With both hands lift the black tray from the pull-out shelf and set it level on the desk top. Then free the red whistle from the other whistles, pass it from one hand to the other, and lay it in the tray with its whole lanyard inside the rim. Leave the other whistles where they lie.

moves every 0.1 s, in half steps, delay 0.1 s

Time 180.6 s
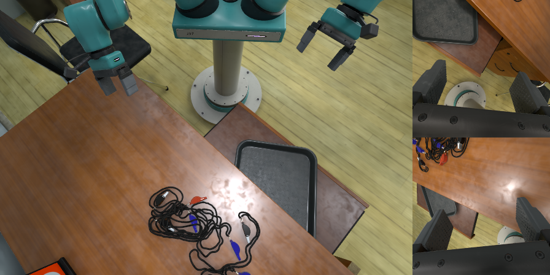C570 R427647341520579442414543528094 L566634353453573450412466533094

hold
R507504500501502498500 L501504494499504497500
R517508499501504494500 L505512484497512493500
R530514497500506488500 L509522470494522487500
R544520497501510484500 L511530460490532482500
R561530496503514480500 L514538447486542477500
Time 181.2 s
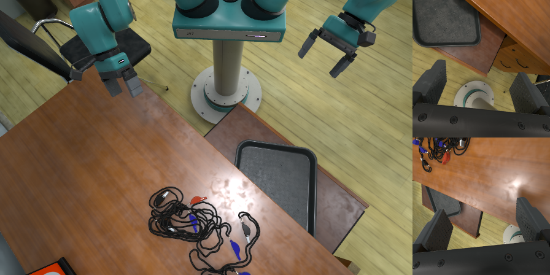C570 R432649341523578442418548532094 L567637349453575454415474545094

R573536496504516479500 L518542441484548476500
R583540495506518478500 L519546434483554475500
R585540496506520478500 L518546433481554477500
R588542495508524479500 L518546433479554477500
R588544495509524482500 L518546433478554479500
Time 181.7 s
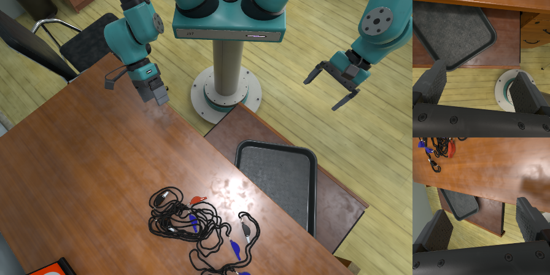C570 R453660339528575441436561547094 L572649332450579465444501583094

R585542496508524484500 L520544437477554481500
R588544495508526486500 L518544436476554483500
R585544496509528489500 L517544438474554484500
R583544495508528491489 L518544436474554484489
R583544495510528492500 L517544435474554484500
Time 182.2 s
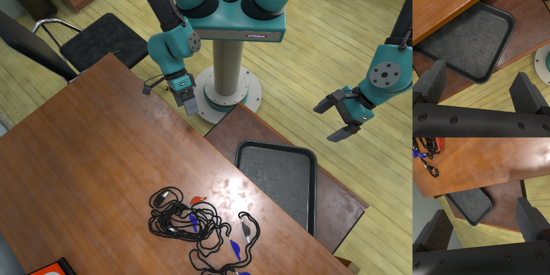C570 R477671338523576440459564565094 L577662314447581474494527596093

R583544495509530494478 L517544438473554486482
R583544495508530495500 L517544438471554487500
R584546498509532496485 L518542436471554487486
R579546497511534497500 L517542438471552487500
R580546496510534499486 L517544438470552488487
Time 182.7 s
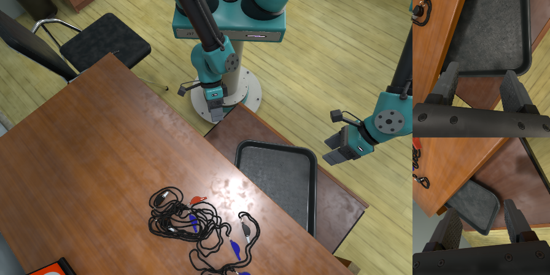C570 R500684336509581441484559579060 L582673297446582480545548575060

R580546496510534499500 L516542440470552488500
R580548496511536497486 L516542440470552488486
R579550497509532496500 L516542440468550487500
R580550496508524495486 L516544440468550487486
R577552494507514497500 L516544440468550487500
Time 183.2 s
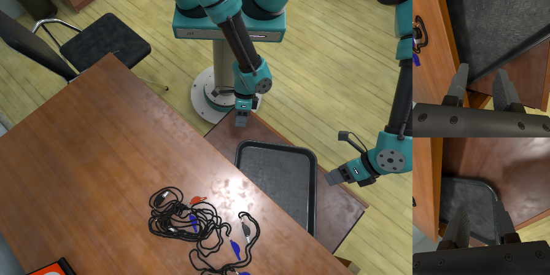C570 R522697335492586449511552585033 L586685280446583483578556528033

R571554492503506499500 L515546441468550487500
R554550493 L516548440473540490500
R528544494 L515550438484524495500
R512540491 L512552439490512496500
R504528493 L508546456
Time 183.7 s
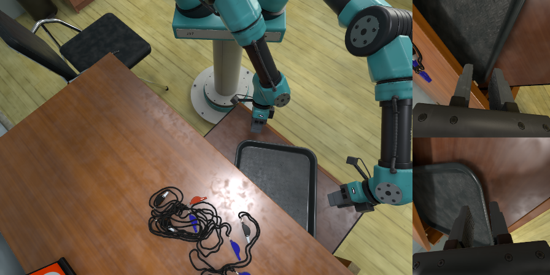C570 R536710333491587451516550585026 L591699263447583484585551486026

R500518496 L505542470498500499500
R499512497 L503538476
R499512497 L499540478
R499508497 L497538486
L493540496
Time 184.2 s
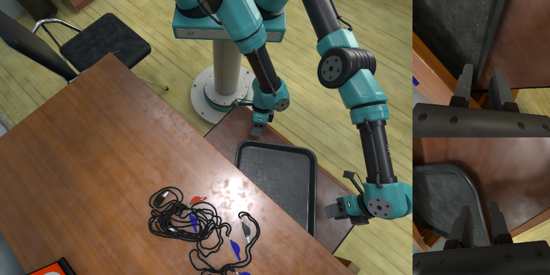C570 R536715332491587451516550585026 L592710256448584483585550484026

L494526499
L496512500
hold
L500502500
hold
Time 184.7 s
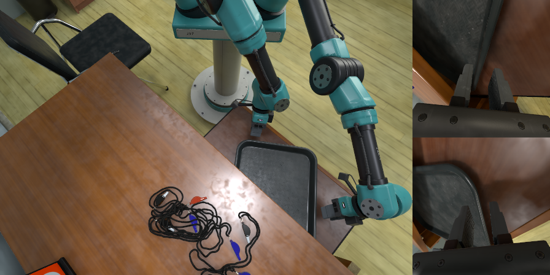C570 R536715332491587451516550585026 L591714256448584483585550485026

hold
hold
R499502497 L500502500
R499506494 L499504502
R498508492 L497506501
R499506490 L498506499
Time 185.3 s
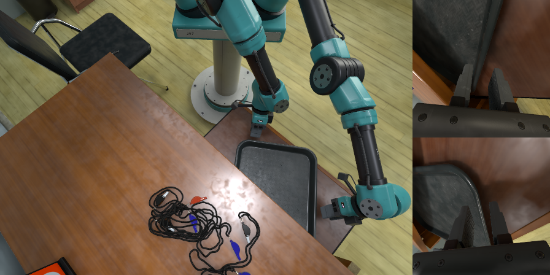C570 R536716331491587451516550585026 L591715256448584483585550485026

R499506490 L498508499
R498506492 L500506500
R500508493 L497508501
R501510494 L494510501
R503510495 L494510501
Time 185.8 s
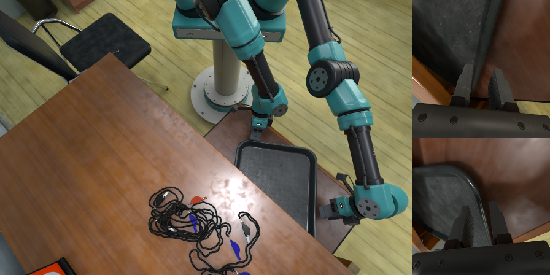C570 R536718328491587451516550585026 L590717256448584483585550485026

R501508494 L494510501
R501508494 L494510501
R501510494 L494508501
R503510495 L494508501
R503510495 L494508501
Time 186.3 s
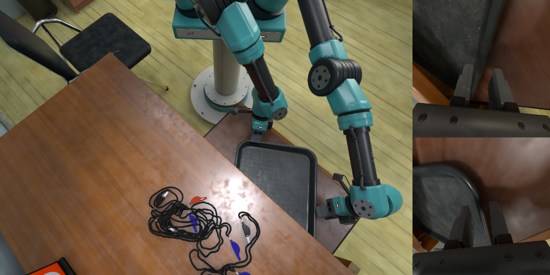C570 R536720327491587451516550585026 L589720256448584483585550485026

R501510494 L496510500
R501510494 L496510500
R501508494 L493510500
R501508494 L494508501
R501510494 L494512501
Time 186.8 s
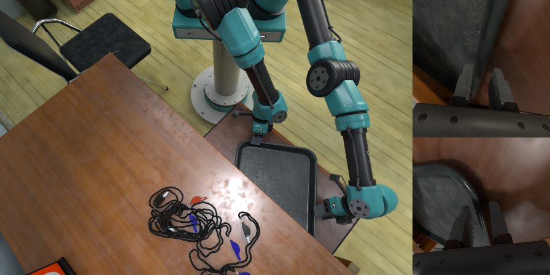C570 R537723325491587451516550585026 L587722256448584483585550485026

R500510496 L494510501
R499510494 L494510501
R499510494 L494508501
R500500500 L500500500
hold
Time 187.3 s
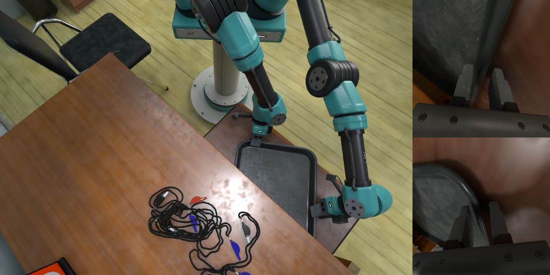C570 R537725324491587451516550585025 L586725257448584483585550485026

hold
hold
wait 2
R499502497500500500474 L500504500500500500474
R500506496 L497506501
R499508494 L497506501
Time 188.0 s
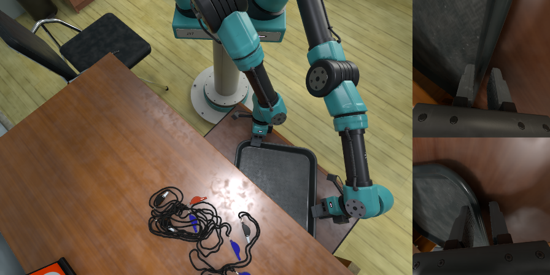C570 R537725324491587451515550585021 L586724257448584483585550485018

R498508499 L498504499
hold
R499508502 L500504500
R499504502 L500500500
R499498502 L500496500
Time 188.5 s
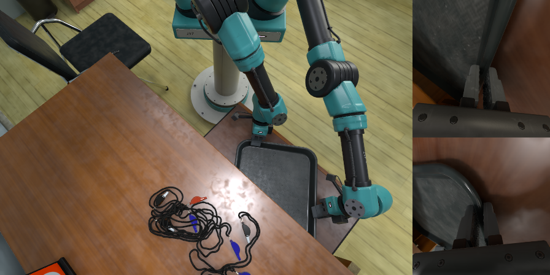C570 R537725324491586450514551585011 L585724257448584483585550485011

R499490502 L500486500
R499482502 L500480500
R498482499 L500478500
R498486499 L501484498
R500490500
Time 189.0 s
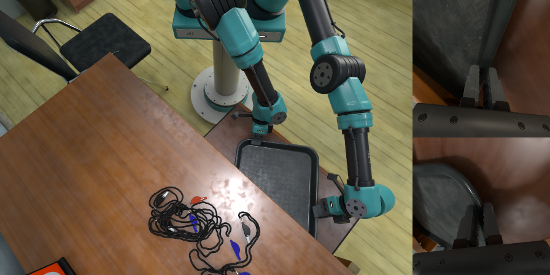C570 R537722324492586450516550585011 L585721257448584484585550486011

R500496500
hold
hold
R508498510 L509498508
R520498522 L521496520
R535496535 L536494534
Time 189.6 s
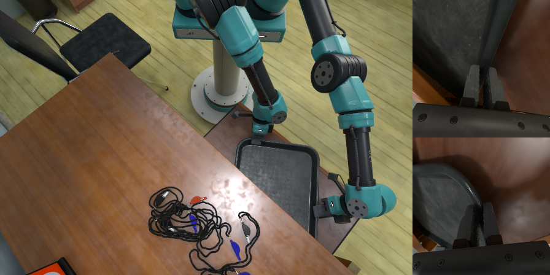C570 R537721324492586450516550585010 L586720257448584484585550486011

R544498546 L547494546
R558498559 L561494557
R567498570 L571496568
R574498579 L579496574
R575500580 L581496578
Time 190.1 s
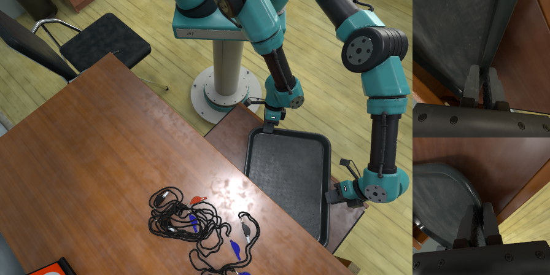C570 R551720338492586450517550585010 L599720271448584483585550486011

R577500581501498503500 L583496579
R575498580 L582496577
R575494580 L582492577500504500500
R572482577 L579480574
R556450561 L563448558
